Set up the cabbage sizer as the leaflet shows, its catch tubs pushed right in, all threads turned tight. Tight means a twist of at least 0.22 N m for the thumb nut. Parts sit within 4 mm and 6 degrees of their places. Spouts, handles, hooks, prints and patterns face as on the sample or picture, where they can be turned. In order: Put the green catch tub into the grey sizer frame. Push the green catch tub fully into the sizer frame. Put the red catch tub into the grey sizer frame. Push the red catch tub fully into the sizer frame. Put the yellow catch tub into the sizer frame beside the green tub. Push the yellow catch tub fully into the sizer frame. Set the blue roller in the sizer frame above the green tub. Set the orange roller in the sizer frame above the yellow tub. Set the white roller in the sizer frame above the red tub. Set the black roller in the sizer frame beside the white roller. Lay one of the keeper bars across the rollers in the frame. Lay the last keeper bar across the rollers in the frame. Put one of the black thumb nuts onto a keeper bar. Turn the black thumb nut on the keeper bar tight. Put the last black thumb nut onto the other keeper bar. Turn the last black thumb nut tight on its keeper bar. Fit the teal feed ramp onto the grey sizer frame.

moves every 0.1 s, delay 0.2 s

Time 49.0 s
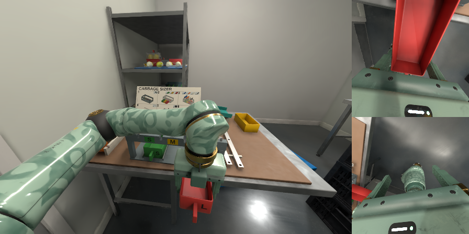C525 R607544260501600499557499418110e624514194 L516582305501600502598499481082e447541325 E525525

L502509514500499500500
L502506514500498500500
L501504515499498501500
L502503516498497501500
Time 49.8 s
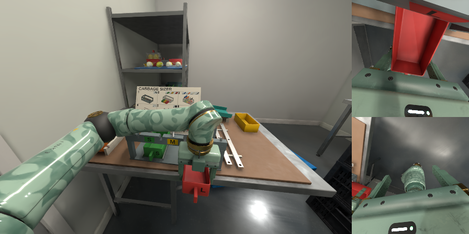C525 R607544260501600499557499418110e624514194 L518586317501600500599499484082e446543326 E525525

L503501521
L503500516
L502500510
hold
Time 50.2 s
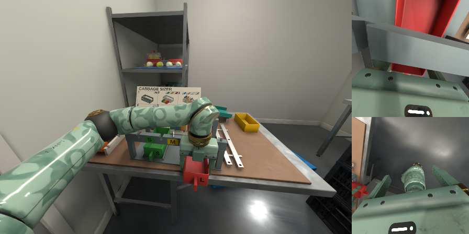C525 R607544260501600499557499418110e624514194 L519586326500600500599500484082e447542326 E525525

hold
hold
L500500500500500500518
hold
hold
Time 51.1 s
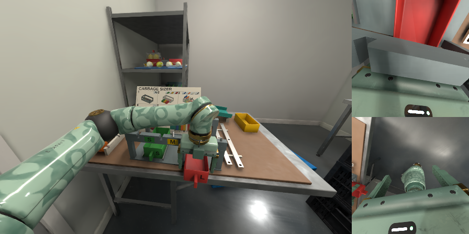C525 R607544260500600499557499418110e624514194 L519586326501600503599500483100e446542325 E525525

L496501476524500495500
L496501477523500496500
L497501482518500497500
L498500489511500498460
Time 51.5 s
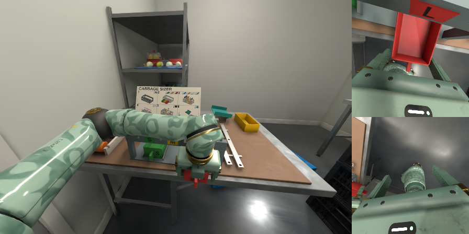C525 R607544260500600499557499418110e624514194 L518587317507594535599499483100e446539325 E525525

L499500495505500499460
L499500499501500500460
L499500500499500500460
L500499499499500500460
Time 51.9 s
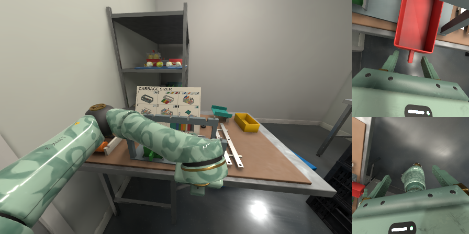C525 R607544260501600499557499418110e624514194 L517587314509589544598499483041e449537325 E525525

L500499499
hold
hold
L500499503e498497500
L502499510e497491499
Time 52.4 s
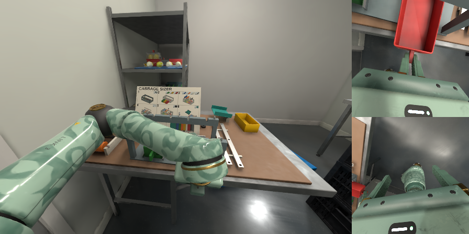C525 R607544260501600499557499418110e624514194 L517587314509590544599499483009e449537325 E525525

L503500519499500501500e493493500
L504500525e493498500
L503501524
L503502520499500500500
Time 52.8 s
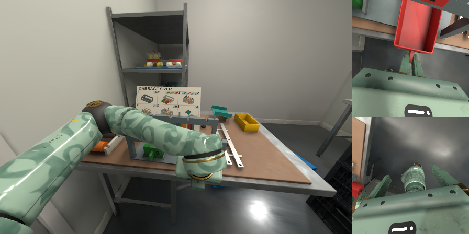C525 R607544260501600499557499418110e624514194 L518587321508590543599499483009e447535325 E525525

L502502516
L502501513
L502501513
L502502513
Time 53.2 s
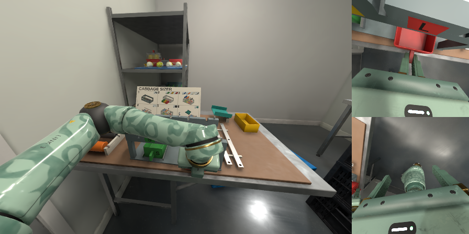C525 R607544260501600499557499418110e624514194 L519587328508590543599499483009e445536325 E525525

L502502513498501501500
L502502513
L502502511
L501502509
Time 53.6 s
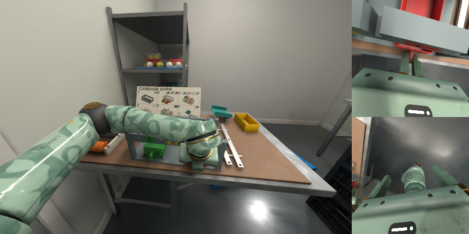C525 R607544260501600499557499418110e624514194 L520587333508590543599499483009e445536325 E525525

L501502506
hold
L500502501
hold
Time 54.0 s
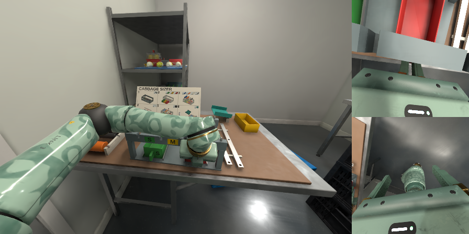C525 R607544260501600499557499418110e624514194 L521587336508590544599499483009e445536325 E525525

hold
L500502502
L501502503
L501502504
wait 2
L500502502498501500517
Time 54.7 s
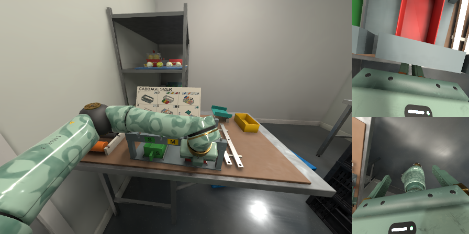C525 R607544260501600500557499418110e625514194 L521587336508590543599499483009e445537326 E525525

L500501501
hold
L499498497
L498496492499500500500
L497494485
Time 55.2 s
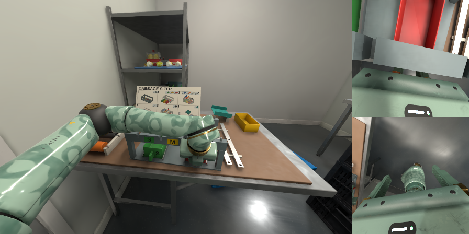C525 R607544260500600499557499418110e624514194 L521587336508590542599499483026e444537325 E525525

L496488476
L495479471
L496468475
L497458484
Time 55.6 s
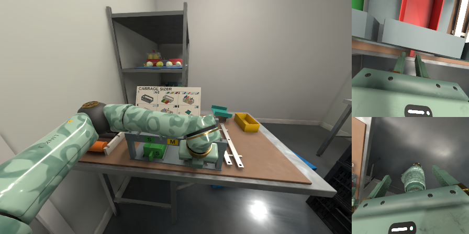C525 R607544260500600499557499418110e624514194 L519583329508591541599499483026e445533324 E525525

L498452492
L499451497
L500454499
L500459500
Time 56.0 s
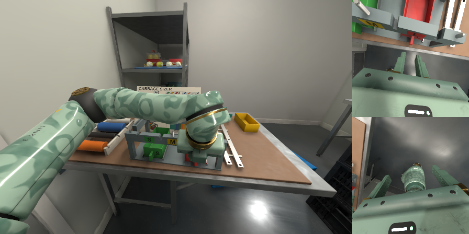C525 R607544260501600499557499418110e624514194 L518565323508591542599499483026e445521321 E525525

L500469500
L500478500
L500488500
hold
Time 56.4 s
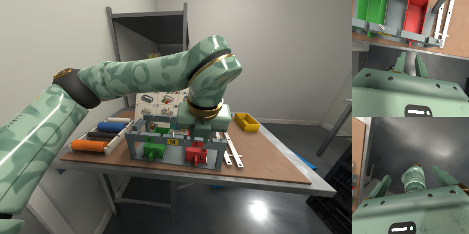C525 R607544260501600499557499418110e624514194 L518549322508591541599499483026e445512318 E525525

hold
hold
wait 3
B502499500
B503498500
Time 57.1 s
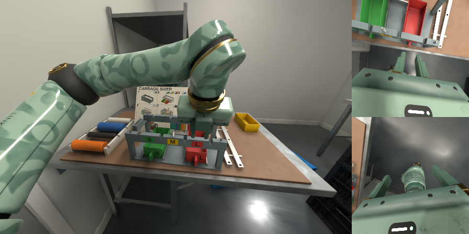C525 R607544260501600499557499418110e624514194 L518548323508591541599499483026e445511318 E525525

B504497499
B505497499
B507496500
B508495500
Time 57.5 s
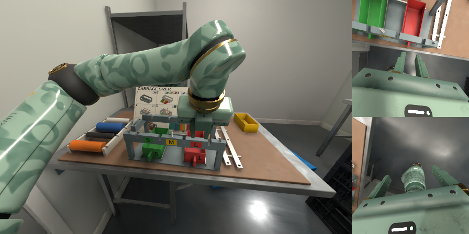C525 R607544260500600499557499418110e624514194 L518548323508591541599499483026e445512318 E525525

B509495499
B510494499
B511493499
B512492499
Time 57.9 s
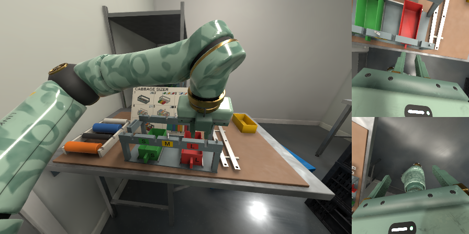C525 R607544260501600499557499418110e624514193 L518548323508591541599499483026e444512317 E525525

B513492498
B514492499
B515491499
B515490499
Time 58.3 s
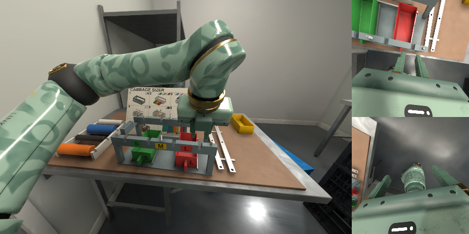C525 R607544260501600499557499418110e624514193 L518548323508591541599499483026e444512317 E525525

B516489498
B518489498
B519489498
B519488498
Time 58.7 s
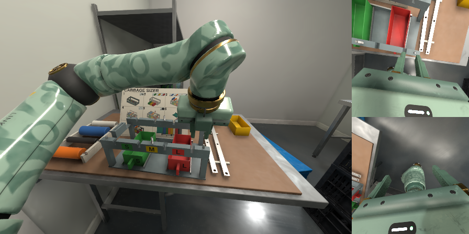C525 R607544260501600499557499418110e624514194 L518548323508591542599499483026e445512318 E525525

B520487498
B521487498
B521487498
L499500500 B522487498
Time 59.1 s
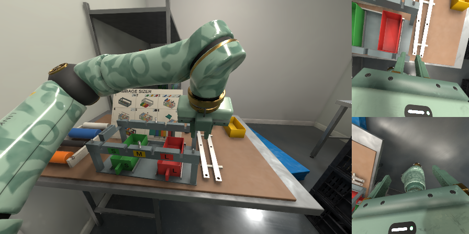C525 R607544260500600499557499418110e624514194 L518548323508591541599499483026e445512318 E525525

B522486498
B523486498
B523486498
B523485498
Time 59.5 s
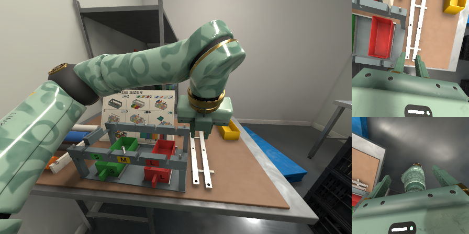C525 R607544260500600499557499418110e624514194 L518548323508591541599499483026e445512318 E525525

B524485498
B524485498
B524485497
B524485497
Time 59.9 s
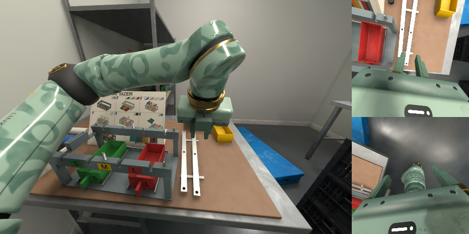C525 R607544260500600499557499418110e624514194 L518548323508591541599499483026e445512318 E525525

B525485498
B525485498
B524485498
B524485498
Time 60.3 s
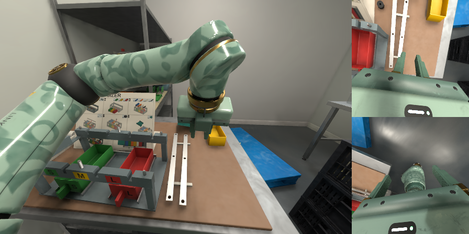C525 R607544260501600499557499418110e624514194 L518548323508591541599499483026e445512318 E525525

B524485498
B524485497
B523485497
B523486498
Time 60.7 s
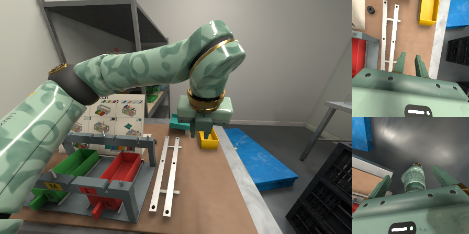C525 R607544260501600499557499418110e623514193 L518548323508591541599499483026e443512317 E525525

B523486498
B522486498
B522486498
B521487498
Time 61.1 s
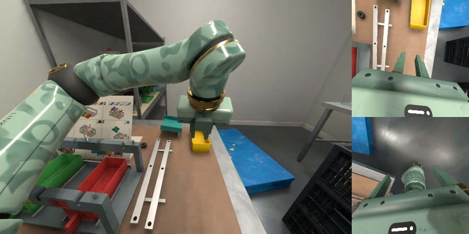C525 R607544260501600499557499418110e624514194 L518548323508591541599499483026e445512317 E525525

B520488498
B520488498
B519488498
B518488498
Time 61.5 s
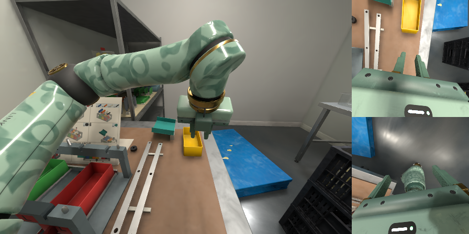C525 R607544260501600499557499418110e623514193 L518548323508591541599499483026e444512317 E525525

B518489499
B517490499
B516490499
B515491498
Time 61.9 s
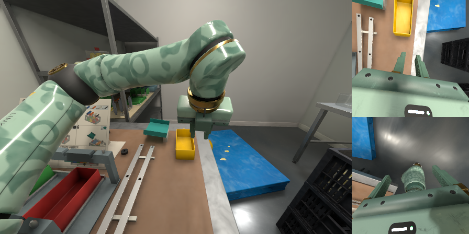C525 R607544260500600499557499418110e624514194 L518548323508591541599499483026e445512318 E525525

B514491498
B513492499
B512493499
B511493499
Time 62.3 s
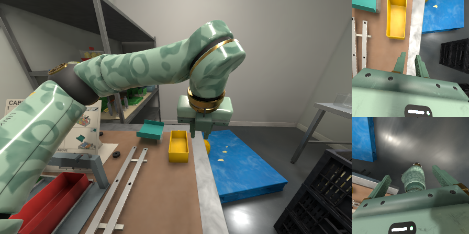C525 R607544260500600499557499418110e624514194 L518548323508591541599499483026e445512318 E525525

B510494499
B508495499
B507495499
B506496500
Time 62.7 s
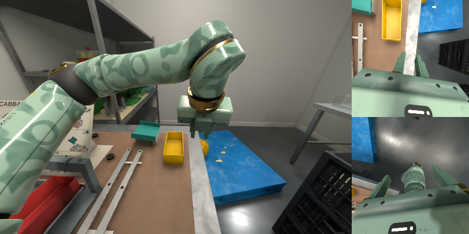C525 R607544260500600499557499418110e624514194 L518548323508591541599499483026e444512317 E525525

B505497500
B504498500
B503498500
hold
